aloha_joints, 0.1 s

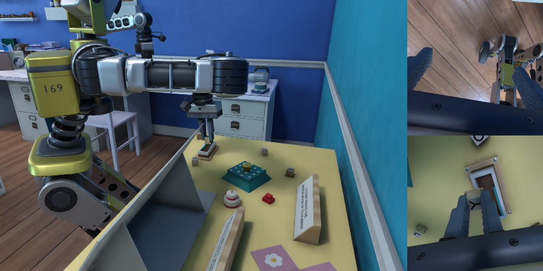R joints 90 33 -101 119 79 -84 -135, 369 -105 78, 9 -8 -99, -66 74 -12, 17. L joints 27 102 -6 134 113 -98 42, 264 338 240, 0 0 -100, 0 -100 0, 110. Torso joints 302. Base. Camera 33 -921 459, 34 86 -39, 93 -37 -1
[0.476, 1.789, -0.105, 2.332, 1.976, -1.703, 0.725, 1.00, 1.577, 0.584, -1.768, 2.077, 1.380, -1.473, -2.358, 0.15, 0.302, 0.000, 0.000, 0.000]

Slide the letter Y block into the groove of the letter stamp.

[0.476, 1.789, -0.104, 2.333, 1.976, -1.703, 0.726, 1.00, 1.554, 0.559, -1.798, 2.100, 1.337, -1.461, -2.423, 0.00, 0.302, 0.000, 0.000, 0.000]
